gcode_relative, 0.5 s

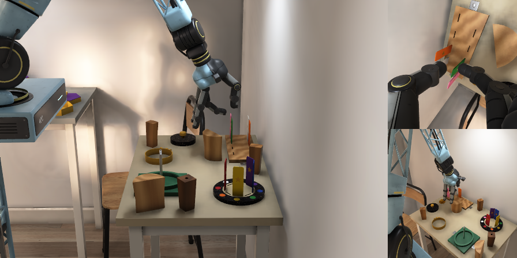R 687 305 969, 46 11 -88, -86 -17 -47, 19, tips 0 -22 176, 30 125 157, 0 20 178, -30 118 163. Camera 561 -1280 1462, 1 94 -34, 100 -1 -1

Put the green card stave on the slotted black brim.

G91 G1 X3.9 Y17.7 Z-6.5 A4.9 B5.7 C-1.2 S18.9
M100 (ring) 0.0 -1.1 0.9
